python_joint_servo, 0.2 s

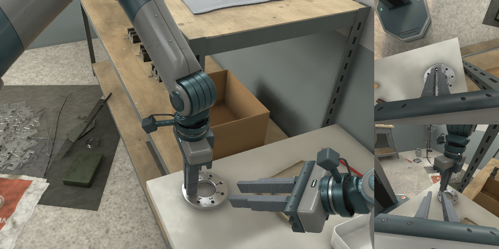R joints 72 16 -73 76 -53 78 -74, 549 114 979, -53 68 -50, 79 62 0, 30. L joints -59 144 37 124 95 -50 67, 497 239 891, 0 0 -100, 11 99 0, 7. Torso joints 689. Camera 280 -255 1518, 30 71 -63, 92 -39 0
right.servo_j([1.252, 0.275, -1.269, 1.333, -0.929, 1.357, -1.298])
right.gripper.move(0.030)
left.servo_j([-1.028, 2.509, 0.648, 2.157, 1.664, -0.872, 1.170])
left.gripper.move(0.007)
torso.move(0.689)

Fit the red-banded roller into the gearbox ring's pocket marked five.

right.servo_j([1.252, 0.274, -1.269, 1.330, -0.928, 1.358, -1.300])
left.servo_j([-1.034, 2.507, 0.648, 2.160, 1.646, -0.865, 1.102])
left.gripper.move(0.000)
